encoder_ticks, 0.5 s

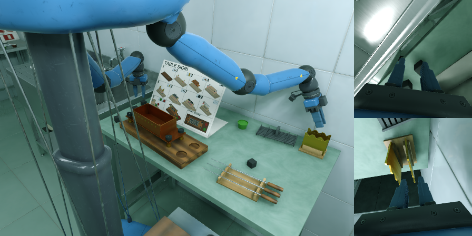R joints 47 47 46 -27 -80 65, 460 -766 132, -17 -47 -87, 94 -34 0, 25. L joints -5 27 74 0 -101 -164, 592 170 57, -1 0 -100, 20 -98 0, 36. Torso joints 780. Base. Camera -608 -497 704, 81 29 -51, 34 -94 0
2581,2588,2568,1742,1138,2786,25,1991,2353,2892,2048,895,186,36,780,0,0,2048

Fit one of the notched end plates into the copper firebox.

2583,2590,2543,1741,1158,2795,25,1991,2351,2893,2048,895,187,36,780,0,0,2048
